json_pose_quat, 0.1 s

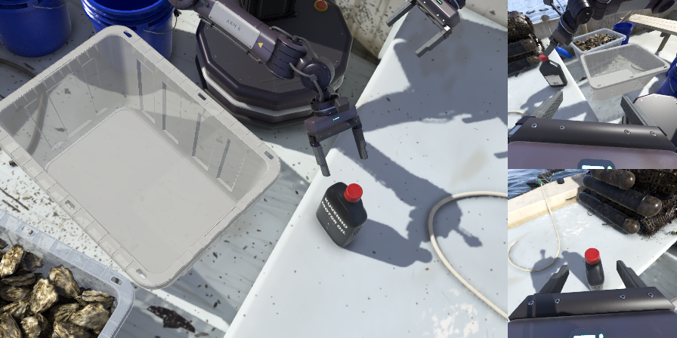R 682 -99 662, 78 16 -60, 20 -98 0, 90. L 409 152 704, 26 -82 -51, -96 -21 -16, 110. Camera 1191 -571 1857, -40 20 -89, 28 96 9
{"right": {"position": [0.682, -0.099, 0.662], "rotation": [0.045, -0.890, -0.092, -0.444], "gripper": 0.090}, "left": {"position": [0.409, 0.152, 0.704], "rotation": [0.254, 0.651, -0.574, 0.426], "gripper": 0.110}}

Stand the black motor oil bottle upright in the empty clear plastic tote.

{"right": {"position": [0.692, -0.096, 0.654]}, "left": {"rotation": [0.254, 0.651, -0.575, 0.426]}}
